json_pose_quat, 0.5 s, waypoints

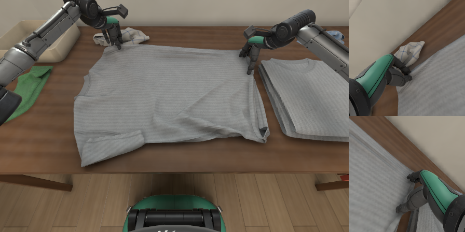R 675 -296 816, 1 0 -100, 100 0 1, 95, tips 16 -6 124, 21 104 125, 4 104 125, -13 104 122, -28 103 103. L 754 234 847, 7 0 -100, -100 2 -7, 0, tips 15 -38 125, 21 -53 126, 8 -52 126, -12 -47 122, -28 -49 109. Base. Head 0 45. Camera 173 0 1198, 54 0 -84, 0 -100 0
{"right": {"position": [0.675, -0.296, 0.816], "rotation": [0.003, 0.705, 0.709, 0.003], "gripper": 0.095, "thumb": [0.016, -0.006, 0.124], "index": [0.021, 0.104, 0.125], "middle": [0.004, 0.104, 0.125], "ring": [-0.013, 0.104, 0.122], "little": [-0.028, 0.103, 0.103]}, "left": {"position": [0.754, 0.234, 0.847], "rotation": [0.025, -0.699, 0.714, -0.025], "gripper": 0.000, "thumb": [0.015, -0.038, 0.125], "index": [0.021, -0.053, 0.126], "middle": [0.008, -0.052, 0.126], "ring": [-0.012, -0.047, 0.122], "little": [-0.028, -0.049, 0.109]}, "base": [0.000, 0.000, 0.000], "head": [-0.001, 0.784]}

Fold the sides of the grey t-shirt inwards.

{"right": {"position": [0.675, -0.305, 0.815], "rotation": [-0.001, 0.707, 0.707, 0.001], "gripper": 0.094, "thumb": [0.014, -0.006, 0.124], "middle": [0.003, 0.102, 0.125], "ring": [-0.013, 0.104, 0.121]}, "left": {"rotation": [0.025, -0.696, 0.717, -0.025], "thumb": [0.021, -0.083, 0.099], "index": [0.018, -0.025, 0.113], "middle": [0.005, -0.039, 0.118], "ring": [-0.012, -0.048, 0.122], "little": [-0.028, -0.050, 0.109]}}
